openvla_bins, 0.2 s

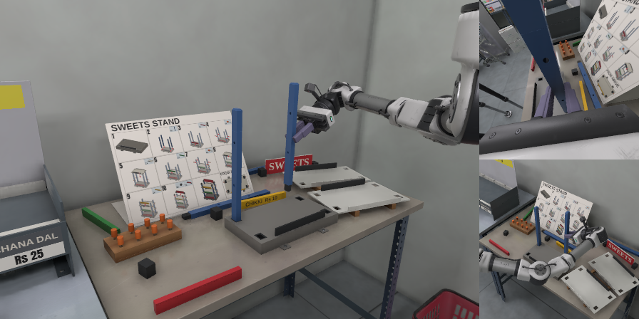R 156 -66 964, -71 61 -34, -58 -25 78, 21. Base. Camera 457, 1 -95 -31

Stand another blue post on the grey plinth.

147 129 135 128 128 128 28 128 128 128
